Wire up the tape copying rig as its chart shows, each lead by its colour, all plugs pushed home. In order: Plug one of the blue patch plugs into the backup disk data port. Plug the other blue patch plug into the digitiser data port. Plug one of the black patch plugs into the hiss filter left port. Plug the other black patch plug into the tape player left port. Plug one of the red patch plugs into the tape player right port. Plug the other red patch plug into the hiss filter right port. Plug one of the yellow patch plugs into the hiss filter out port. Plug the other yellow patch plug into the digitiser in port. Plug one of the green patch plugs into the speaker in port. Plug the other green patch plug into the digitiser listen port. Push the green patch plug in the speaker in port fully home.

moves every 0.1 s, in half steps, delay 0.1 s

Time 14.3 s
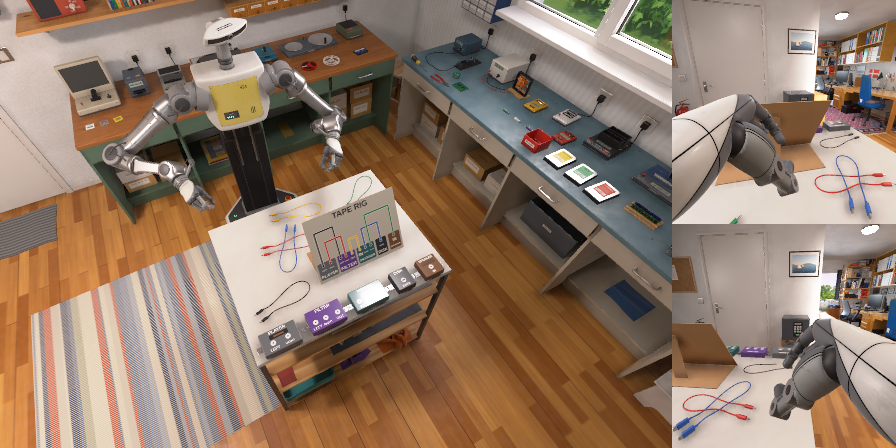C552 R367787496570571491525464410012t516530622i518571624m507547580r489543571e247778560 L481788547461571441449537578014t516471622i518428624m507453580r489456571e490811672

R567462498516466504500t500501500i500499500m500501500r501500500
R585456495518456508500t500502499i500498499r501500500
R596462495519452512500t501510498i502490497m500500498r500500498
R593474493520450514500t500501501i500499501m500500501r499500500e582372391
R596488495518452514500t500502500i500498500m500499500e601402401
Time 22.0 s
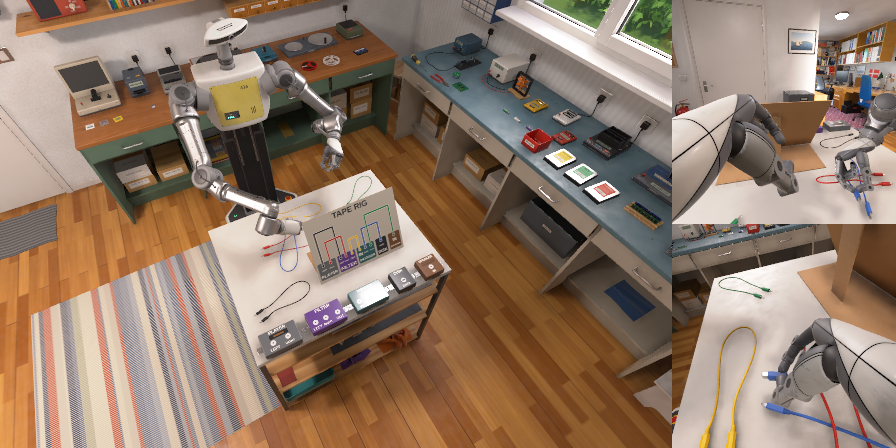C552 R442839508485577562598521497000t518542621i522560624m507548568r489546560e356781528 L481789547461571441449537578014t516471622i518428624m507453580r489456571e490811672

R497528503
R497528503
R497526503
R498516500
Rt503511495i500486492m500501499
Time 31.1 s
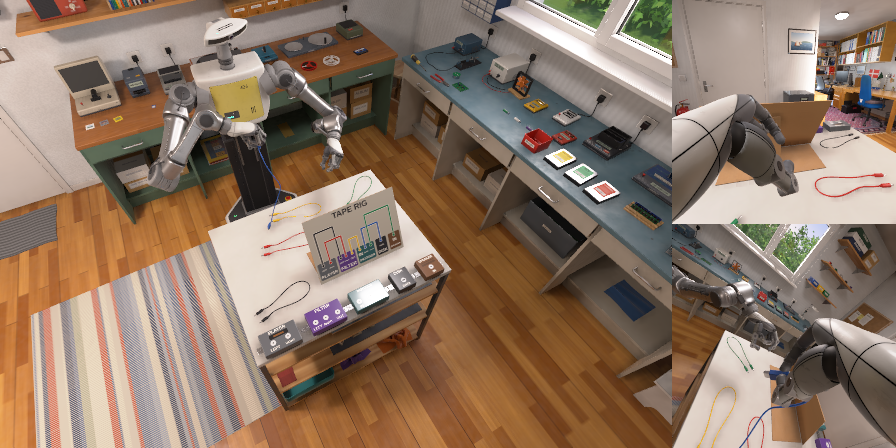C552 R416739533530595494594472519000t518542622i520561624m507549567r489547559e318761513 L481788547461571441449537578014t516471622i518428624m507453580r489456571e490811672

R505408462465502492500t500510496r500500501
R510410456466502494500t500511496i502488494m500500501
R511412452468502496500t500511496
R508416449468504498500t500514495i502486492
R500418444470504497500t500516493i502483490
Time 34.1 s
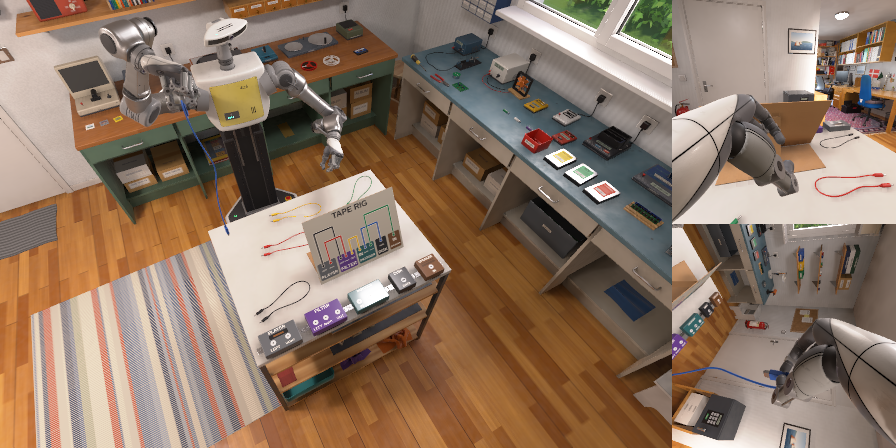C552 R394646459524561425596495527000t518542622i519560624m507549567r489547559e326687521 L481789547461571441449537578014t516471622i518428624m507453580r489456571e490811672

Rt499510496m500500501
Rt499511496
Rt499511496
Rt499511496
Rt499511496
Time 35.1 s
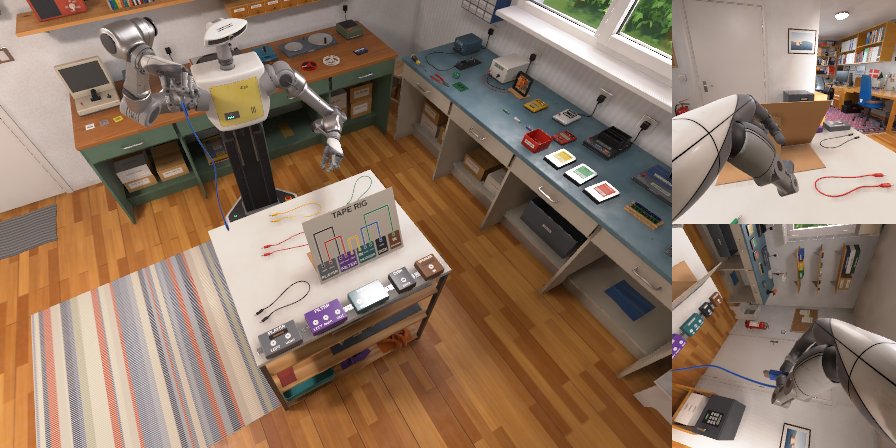C552 R394646459524562425596495527000t518542622i519560623m507549568r489547560e326687521 L481789547461571441449537578014t516471622i518428624m507453580r489456571e490811672

Rt499511496
Rt498511496
Rt498511496
Rt498511496
Rt498511496
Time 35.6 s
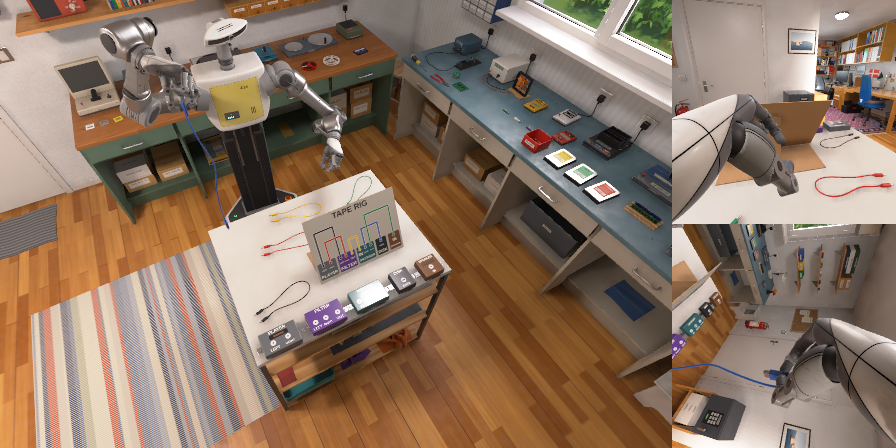C552 R394646459524562425596495527000t518542622i519560623m507549568r489547560e326687521 L481789547461571441449537578014t516471622i518428624m507453580r489456571e490811672

Rt498511496
Rt498511496
Rt498511496
Rt498511496
Rt498511496
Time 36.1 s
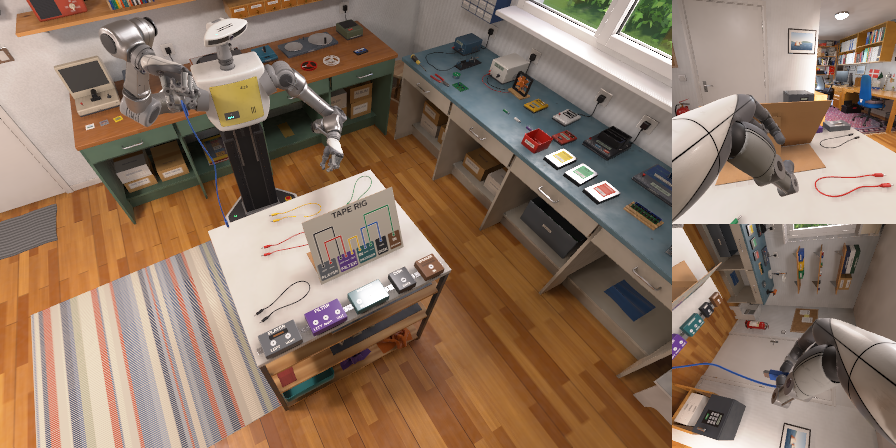C552 R394646459524562425596495527000t518542622i519560623m507549568r489547560e326687521 L481789547461571441449537578014t516471622i518428624m507453580r489456571e490811672

Rt498511496
Rt498511496
Rt498511496
Rt498511496
Rt498511496
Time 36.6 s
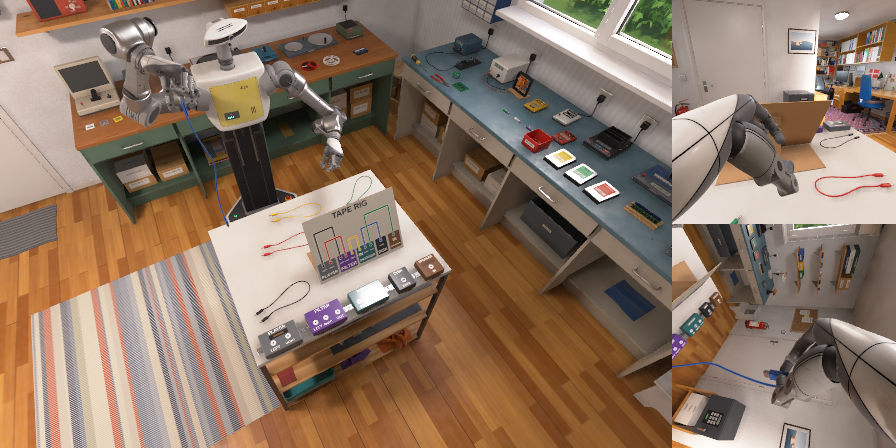C552 R394646459524562425596495527000t518542622i519560623m507549568r489547560e326687521 L481789547461571441449537578014t516471622i518428624m507453580r489456571e490811672

Rt498511496
Rt498511496
Rt498511496
Rt498511496
Rt498511496
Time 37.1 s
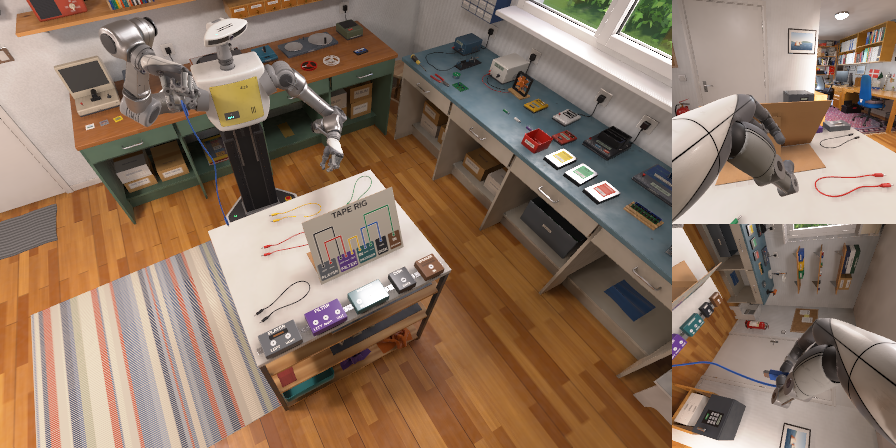C552 R394646459524562425596495527000t518542622i519560623m507549568r489547560e326687521 L481789547461571441449537578014t516471622i518428624m507453580r489456571e490811672

Rt498511496
Rt498511496
Rt497511496
Rt497511496
Rt497511496
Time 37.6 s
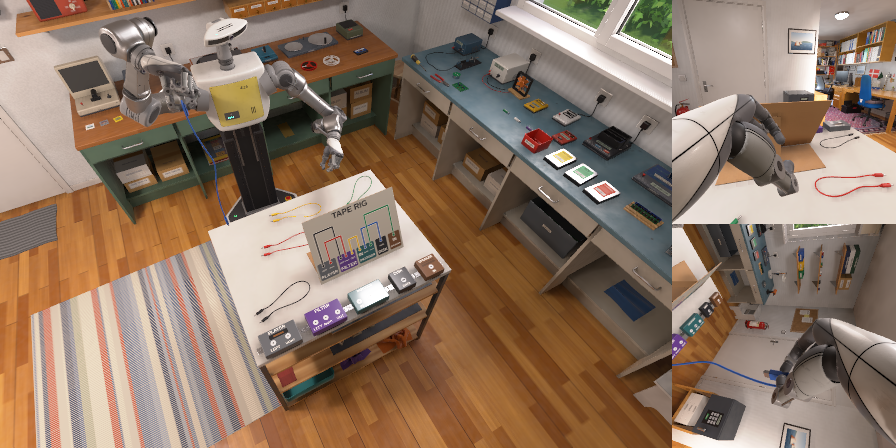C552 R394646459524562425596495527000t518542622i519560623m507549568r489547560e326687521 L481789547461571441449537578014t516471622i518428624m507453580r489456571e490811672

Rt497511496
Rt497511496
Rt497511496
Rt497511496
Rt497511496
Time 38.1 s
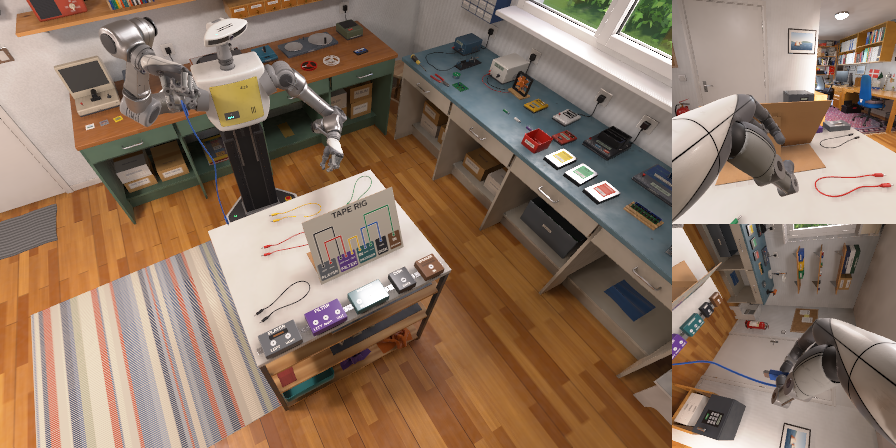C552 R394646459524562425596495527000t518542622i519560623m507549568r489547560e326687521 L481789547461571441449537578014t516471622i518428624m507453580r489456571e490811672

Rt497511495
Rt497511495
Rt497511496
Rt497511496
Rt497511496
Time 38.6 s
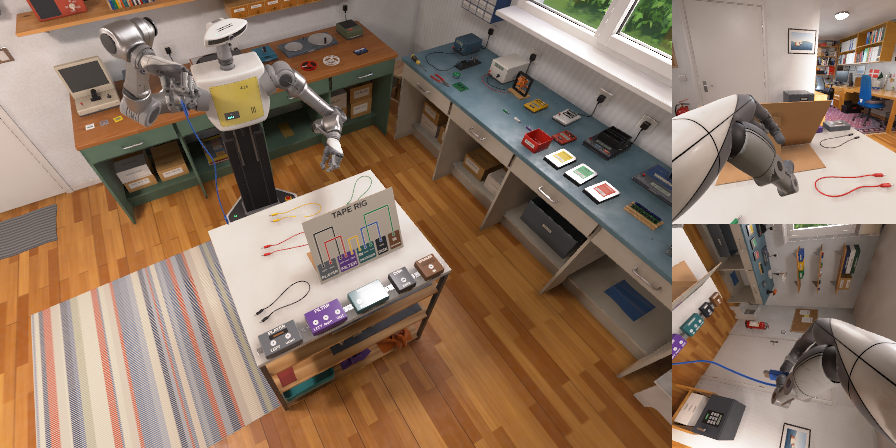C552 R394646459524562425596495527000t518542622i519560623m507549568r489547560e326687521 L481789547461571441449537578014t516471622i518428624m507453580r489456571e490811672

Rt497511496
Rt497511496
Rt497511496
Rt497511496 B500504501
Rt497511496 B501510501
Rt497511495 B502517502
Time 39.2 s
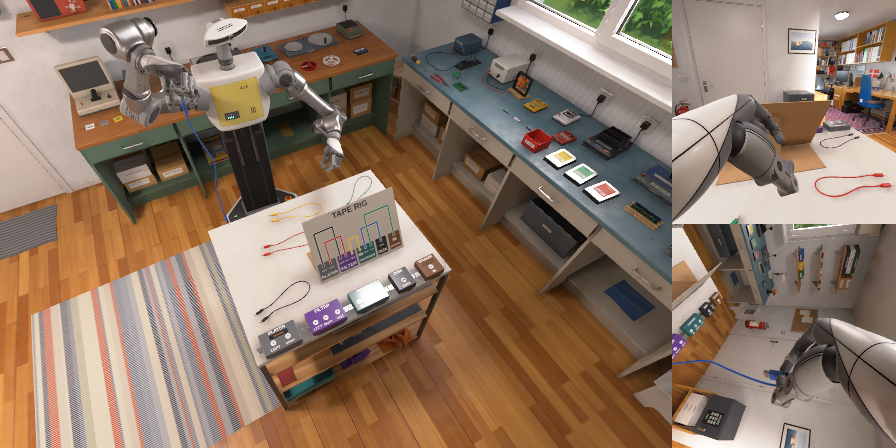C552 R394646459525562425596495527000t518542622i519560623m507549568r489547560e328687522 L482788547462571441449537578014t516471622i518428624m507453580r489456571e492811672

R508500508t497511495 B502522503
Rt497511496 B502529505
Rt496511496 B503535505
Rt496511496 B504541506
Rt496511496 B504545506
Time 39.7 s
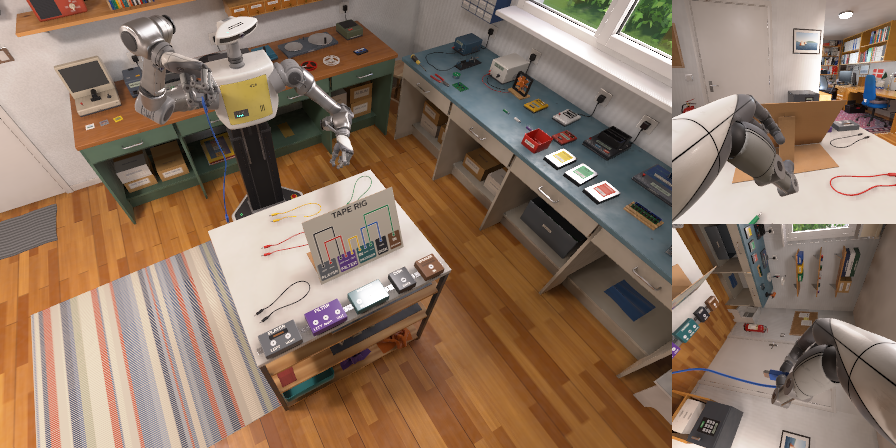C552 R411646464526562425596495529000t518541622i519560623m507549568r489547560e345687526 L497788553462571440448537577014t516471622i518428624m507453580r489456571e507811680

Rt496511496 B504551507
Rt496511496 B504555508
Rt496511495 B505559509
Rt496511495 B505563510
Rt496511496 B505567510
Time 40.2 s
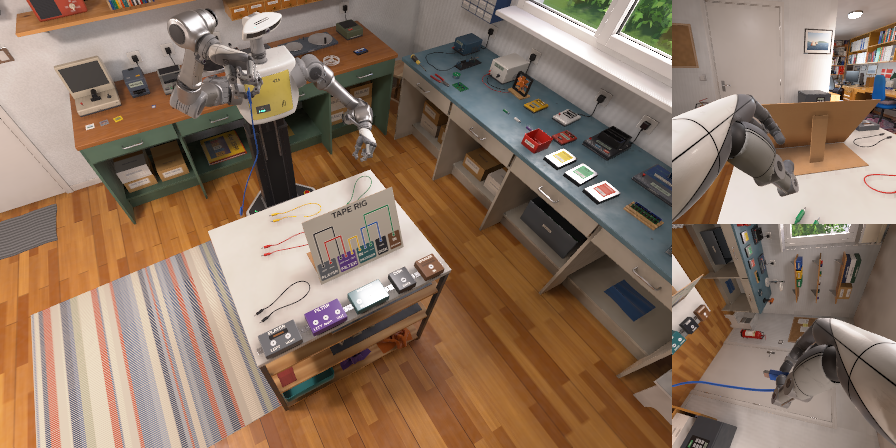C552 R439646474528562426595495531000t518541622i519560623m507549568r489547560e369687533 L523788565464571439446537575014t516471622i518428624m507453580r489456571e527811690

Rt496511496 B505569510
Rt496511496 B506571510
Rt496511496 B506572510
Rt496511496 B506574511
Rt496511496 B506574511
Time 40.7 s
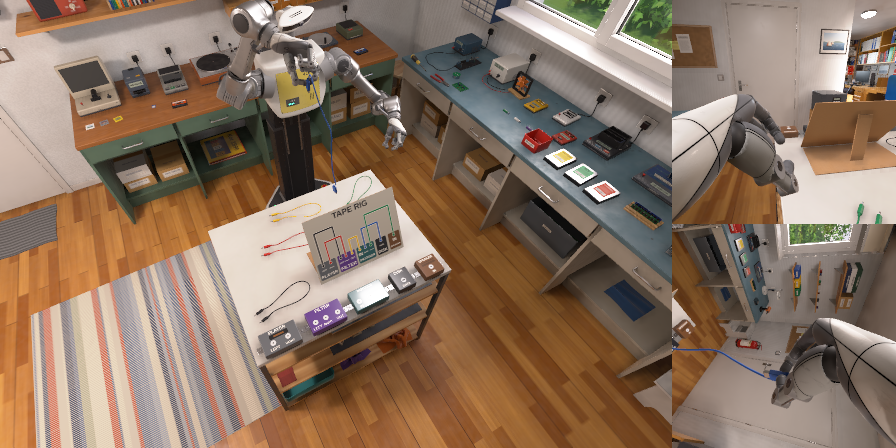C552 R484646490530562427594495535000t518541622i519560623m507549568r489547560e415687548 L564789585466571438443537573014t516471622i518428624m507453580r489456571e566811712

Rt496511496 B506574511
Rt496512495i502488494 B506573511
Rt496511495i502489494 B506572510
Rt496511495 B506569509
Rt496511496 B505567510
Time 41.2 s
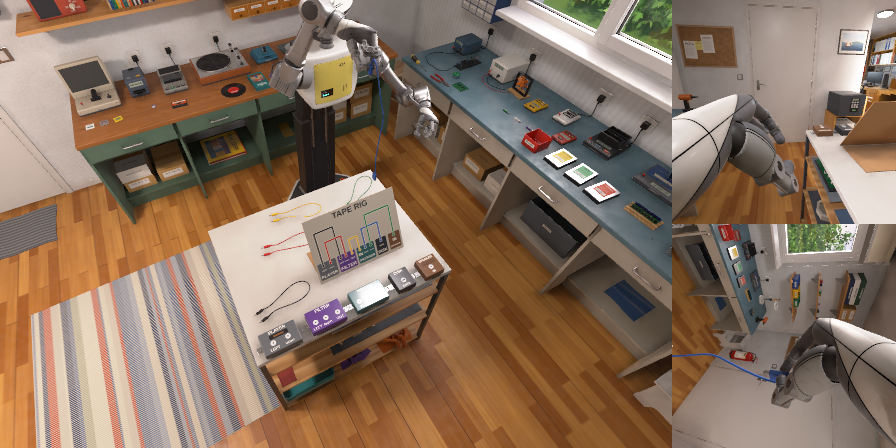C552 R524646507533561428592496538000t518541622i519560623m507549568r489547560e444688559 L600789604468570436440537571014t516471622i518428624m507453580r489456571e593812725

Rt496511496 B505564510
Rt496511496 B505562509
Rt496511496 B505557508
Rt496511496 B504553508
Rt496511496 B504548507
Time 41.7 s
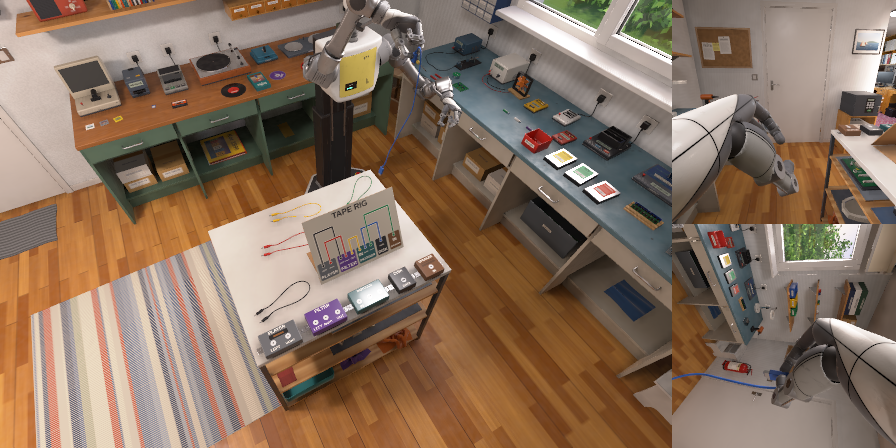C552 R562645525535561429591496541000t518541622i519560623m507549568r489547560e484687575 L635789624470570435438537569014t516471622i518428624m507453580r489456571e626812747

Rt496511496 B503543506
Rt496511496 B503537505
Rt496511496 B503530505
Rt496511496 B502524504
Rt496511496 B501520503
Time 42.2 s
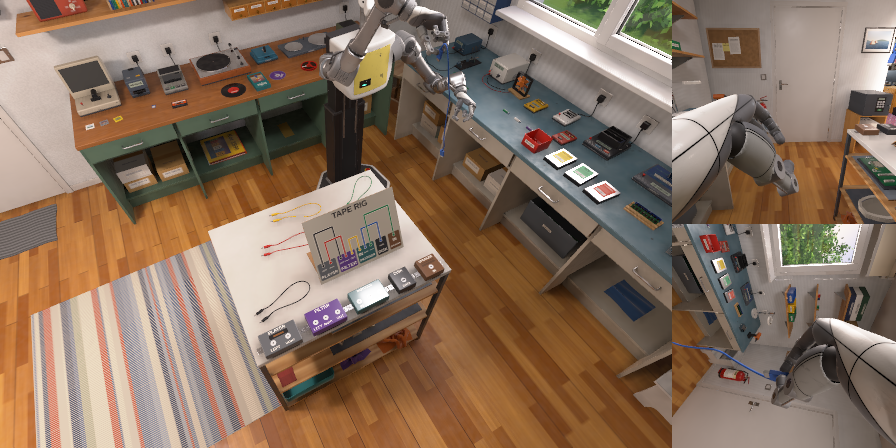C552 R578646532537562430590494543000t518541622i519560623m507549568r489547560e501687583 L650788634472571435437537568014t516471622i518428624m507453580r489456571e640811758

Rt496511496 B501514502
Rt496511496 B501507501
Rt496511496 B503504497
Rt496511496 B508508490
Rt496511496 B515516481
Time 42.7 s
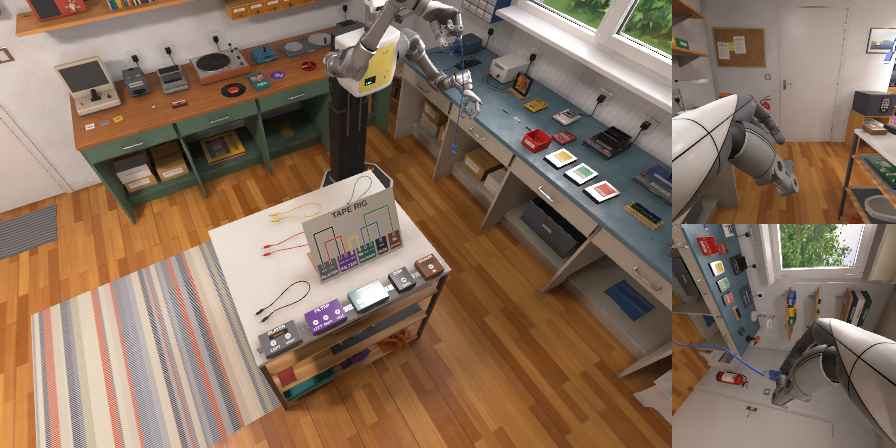C552 R587646536537562430590495543000t518541622i519560623m507549568r489547560e509686586 L658789638472571435436537568014t516471622i518428624m507453580r489456571e647811761

Rt496511496 B523524472
Rt496511496 B530531464
Rt496511496 B536537457
Rt496511496 B541541451
Rt496511496 B546545446
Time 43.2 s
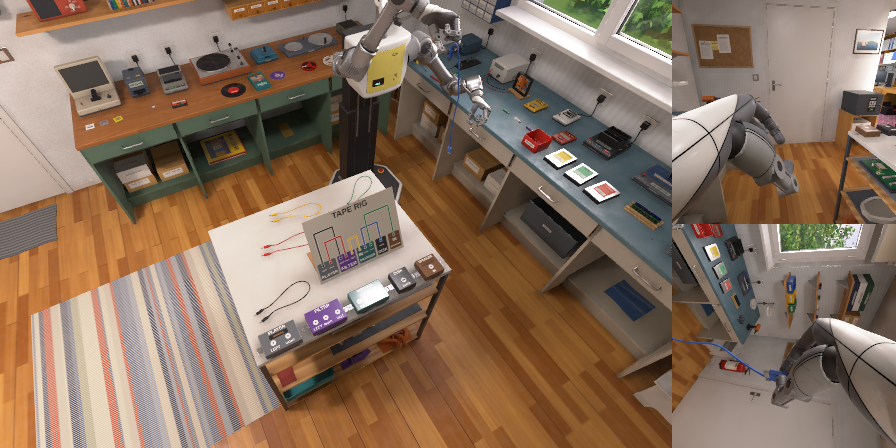C552 R585646527528562426595495532000t518541622i519560623m507549568r489547560e515686585 L668789618464571439445537575014t516471622i518428624m507453580r489456571e674811740

Rt496511496 B549548442
Rt496511496 B550549441
Rt496511496 B550549440
Rt496511496 B549548442
Rt496511496 B547547444
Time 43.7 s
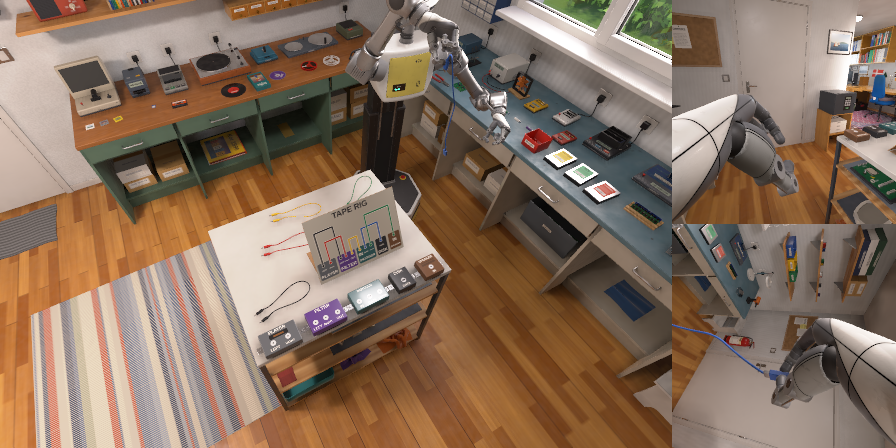C552 R578646510512562422599495512000t518541622i519560623m507549568r489547560e521686582 L678789582452571448462537585014t516471622i518428624m507453580r489456571e710811700

Rt496511496 B543543449
Rt496511496 B538539454
Rt496511496 B532533461
Rt496511496 B526527469
Rt496511496 B518519478
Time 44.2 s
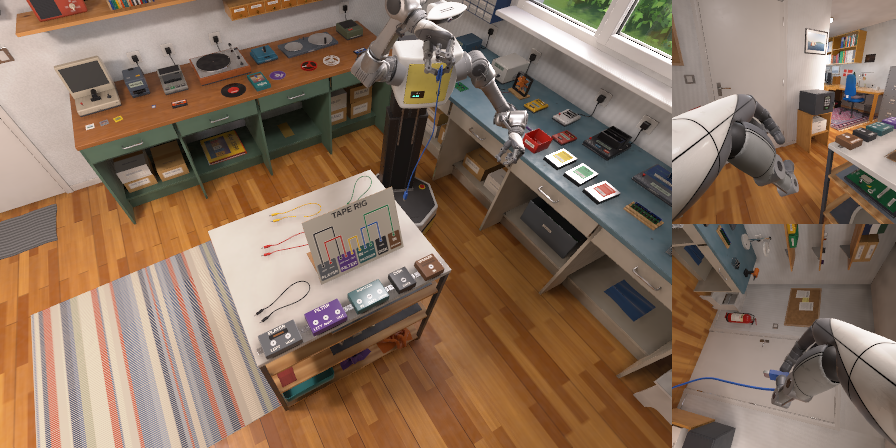C552 R570646498500562421600495496000t518541622i519560623m507549568r489547560e524686579 L680789554445571456476537590014t516471622i518428624m507453580r489456571e728811670

Rt496511496 B511511487
Rt496511496 B504504495
Rt496511496 B503503498
Rt496511496 B504506496
Rt496511496 B508510493
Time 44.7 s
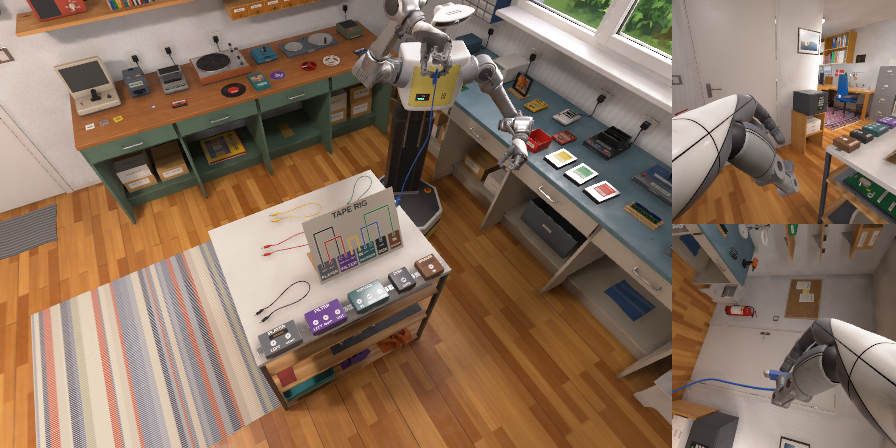C552 R567646496496561421599495491000t518541622i519560623m507549568r489547560e526686578 L679788547443571458480537591014t516471622i518428624m507453580r489456571e734811659

Rt496511496 B511514490
Rt496511496 B515519488
Rt496511496 B518523485
Rt496511496 B520526482
Rt496511496 B523529480
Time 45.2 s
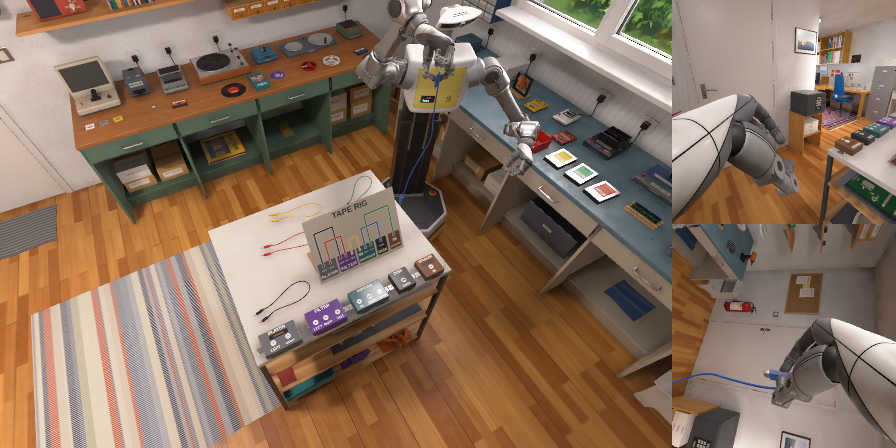C552 R569646490493562422599495487000t518541622i519560623m507549568r489547560e532686574 L683789536441571461484537591014t516471622i518428624m507453580r489456571e743811645

Rt496511496 B526532478
Rt496511496 B529535475
Rt496511496 B531538473
Rt496511496 B534542471
Rt496511496 B537545469
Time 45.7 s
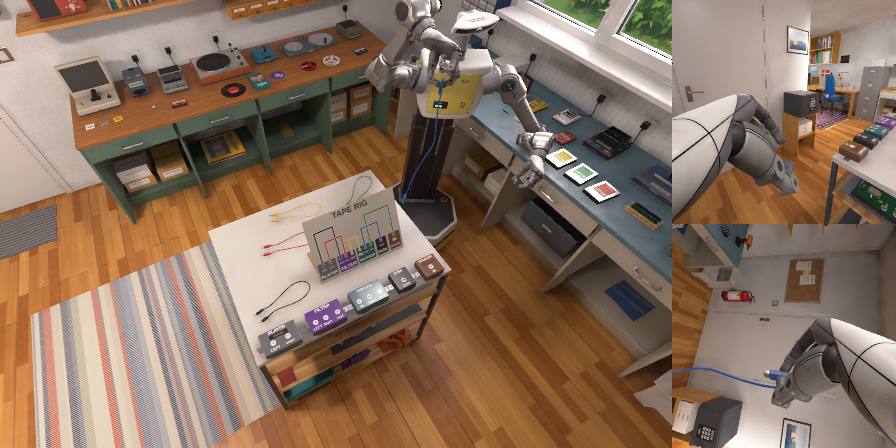C552 R570646481486562422598495479000t518541622i519560623m507549568r489547560e542686567 L689789517438571466492537593014t516471622i518428624m507453580r489456571e758811618

Rt496511496 B539547467
Rt496511496 B540549466
Rt496511496 B542552464
Rt496511496 B544554462
Rt496511496 B546555461
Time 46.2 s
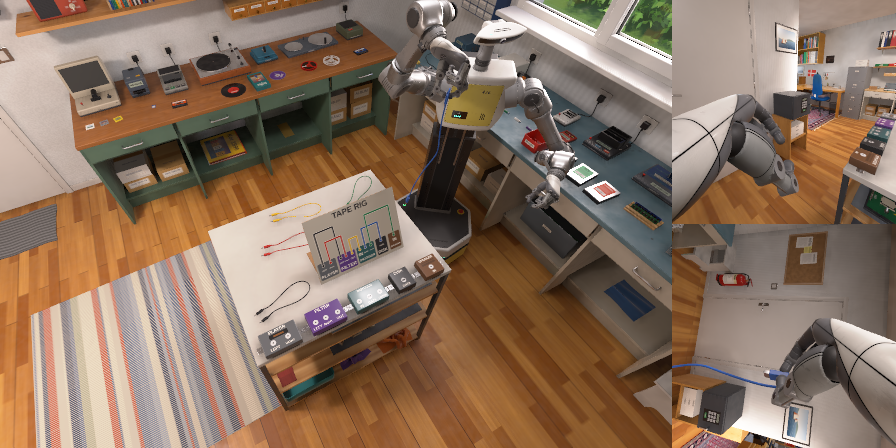C552 R572646467477561425594495467000t518541622i519560623m507549568r489547560e554686556 L693789488434571474503537593014t516471622i518428624m507453580r489456571e775811580

Rt496511496 B548556460
Rt496511496 B548558460
Rt496511496 B549559459
Rt496511496 B550560458
Rt496511496 B550560458
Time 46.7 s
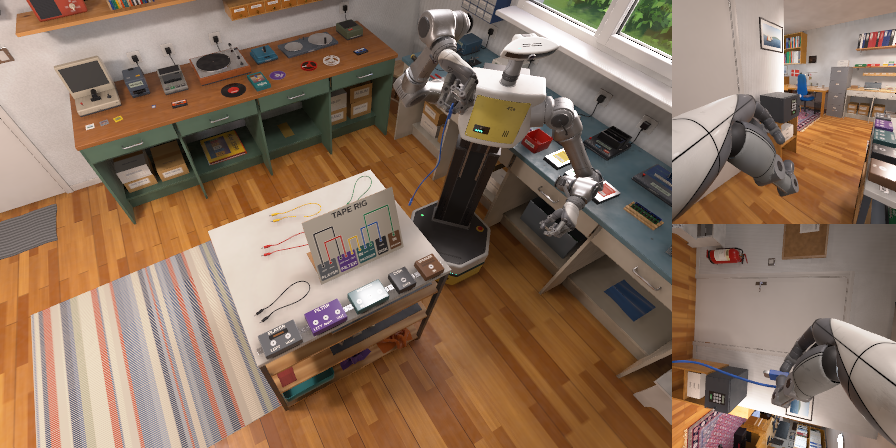C552 R571646452467562428589495455000t518541622i519560623m507549568r489547560e564686544 L694789457431571483515537592014t516471622i518428624m507453580r489456571e786811542

Rt496511496 B550560457
Rt496511496 B550560458
Rt496511496 B551560458
Rt496511496 B550560458
Rt496511496 B549559458
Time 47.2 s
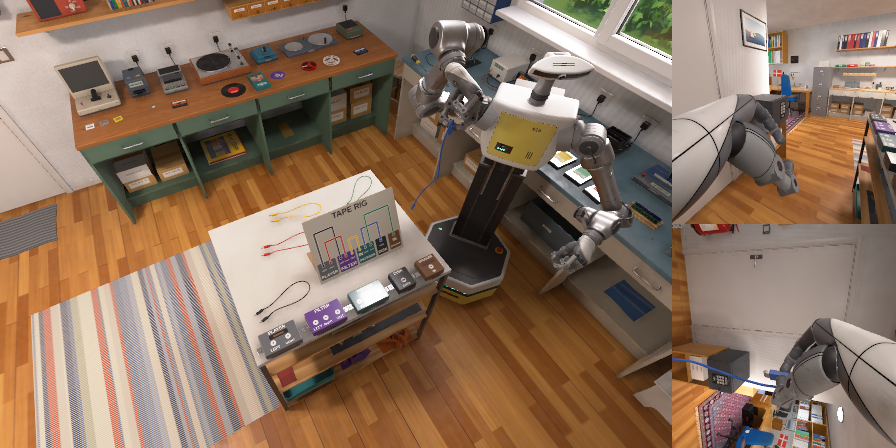C552 R568646435456561434581495441000t518541622i519560623m507549568r489547560e575686527 L691789421430571494529537588014t516471622i518428624m507453580r489456571e794811490

Rt496511496 B548558459
Rt496511496 B548557460
Rt496511496 B547556461
Rt496511496 B545554462
Rt496511496 B543552464
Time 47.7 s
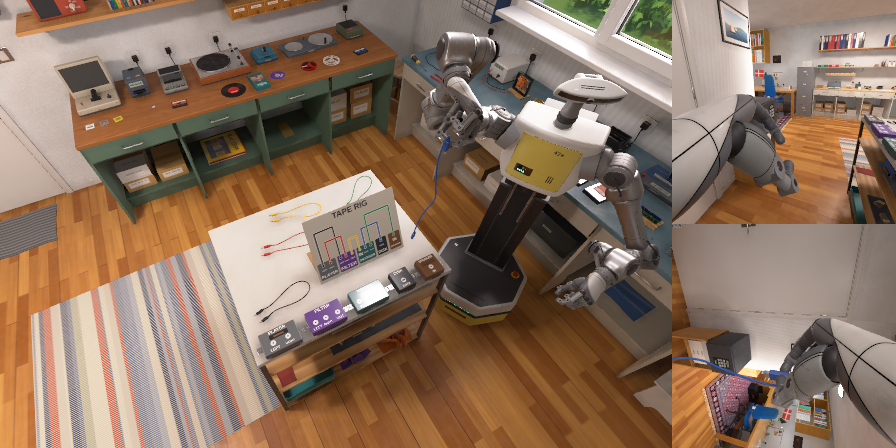C552 R562646418446561442570495429000t518541622i519560623m507549568r489547560e583686506 L680789384429571505543537582014t516471622i518428624m507453580r489456571e793811432

Rt496511496 B541551465
Rt496511496 B539548466
Rt496511496 B537545468
Rt496511496 B535543470
Rt496511496 B533540472
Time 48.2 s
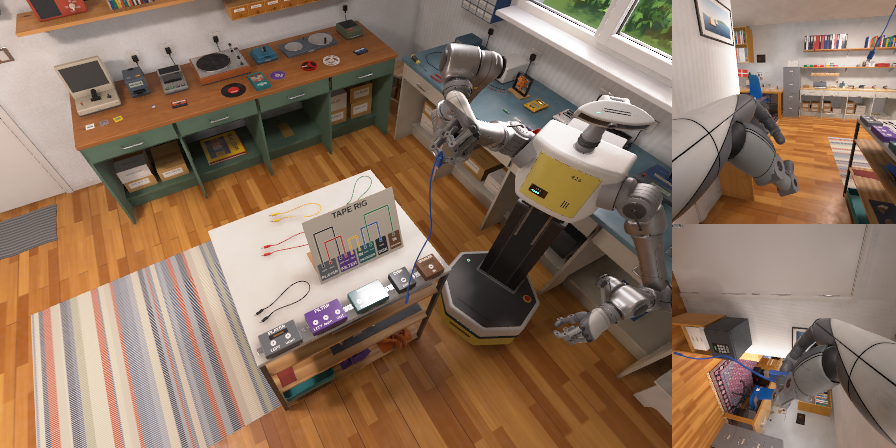C552 R555646405440561449561495421000t518541622i519560623m507549568r489547560e588686491 L669789357431571514553537576014t516471622i518428624m507453580r489456571e787811392

Rt496511496 B530537474
Rt496511496 B527534477
Rt496511496 B525531479
Rt496511496i502490495 B522527481
Rt496511496 B519523484
